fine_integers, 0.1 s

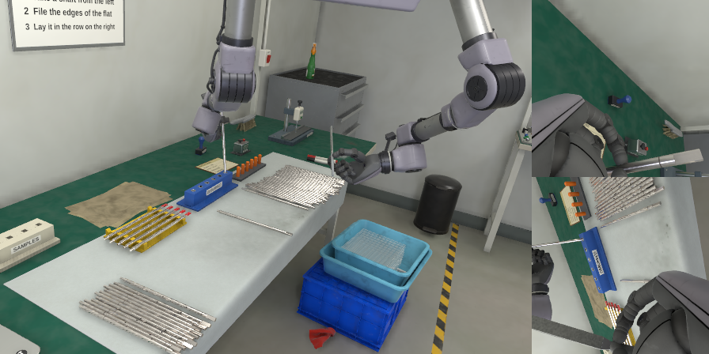R 127 -85 258, 9 95 28, 46 21 -86, 0, tips 15 35 109, 21 54 110, 5 45 62, -12 43 56, -28 40 51. L 538 150 229, 64 -77 -2, -61 -53 59, 0, tips 15 -37 108, 21 -54 110, 5 -45 63, -12 -43 56, -28 -40 51. Base. Camera -940 415 646, 89 -27 -38, -24 -96 11
12679,-8480,25764,-12774,-2305,-4716,0,1512,3544,10891,2144,5356,10969,500,4550,6240,-1176,4273,5591,-2773,4010,5111,53755,14996,22906,17342,-2105,12463,0,1470,-3738,10809,2144,-5353,10951,500,-4474,6285,-1181,-4326,5558,-2781,-4048,5085,0,0,0

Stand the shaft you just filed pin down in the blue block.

12662,-8486,25769,-12775,-2304,-4716,21,1885,4904,10097,2043,4298,10314,500,4552,6232,-1162,4282,5668,-2772,4013,5104,53030,14747,22603,17393,-2192,12518,0,1915,-4549,10501,2042,-4185,10002,500,-4456,6329,-1160,-4268,5584,-2763,-4058,5086,0,-1,-1
